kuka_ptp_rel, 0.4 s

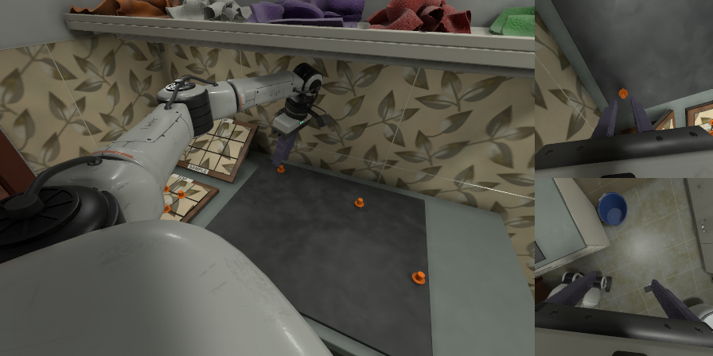R joints 134 61 -117 102 -68 98 -142, 420 -336 219, 0 0 -100, 0 -100 0, 128. L joints 85 58 -84 59 -106 95 -72, 508 574 58, -8 23 -97, -95 -32 1, 32. Torso joints 315. Base. Head 56 38. Camera 119 72 477, 44 65 -62, 83 -56 0

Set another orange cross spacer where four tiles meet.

R: PTP_REL {A1 -0.03, A2 -0.03, A3 0.00, A4 -0.06, A5 0.00, A6 -0.01, A7 -0.03}
L: PTP_REL {A1 -0.38, A2 -0.29, A3 -0.04, A4 -0.35, A5 -0.01, A6 -0.42, A7 0.03}
